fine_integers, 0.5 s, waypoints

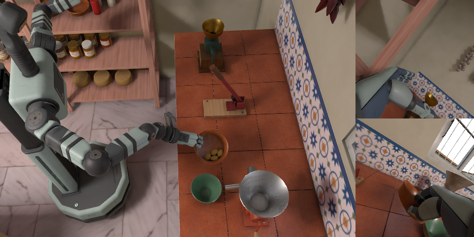R 657 -318 154, 48 14 -87, 76 -56 33, 0, tips 14 34 104, 18 50 105, 4 45 105, -11 45 102. L 526 456 371, 59 -81 4, -80 -59 -8, 81, tips 13 10 103, 18 -89 104, 3 -89 105, -11 -90 102. Camera 465 -966 1413, 9 52 -85, 98 -22 -3
65727,-31781,15420,25687,14163,7620,33,1368,3446,10392,1800,4968,10497,394,4511,10532,-1094,4524,10212,52558,45584,37092,16100,-8970,17393,8060,1260,1026,10333,1776,-8897,10428,335,-8946,10526,-1057,-9014,10208

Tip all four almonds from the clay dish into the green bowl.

61027,-38157,18286,28529,12856,10996,0,1378,6245,8793,1679,3347,9780,360,3562,10055,-970,4214,10122,52446,45481,37166,16099,-8980,17406,8060,1260,1026,10333,1776,-8897,10428,335,-8946,10526,-1057,-9014,10208
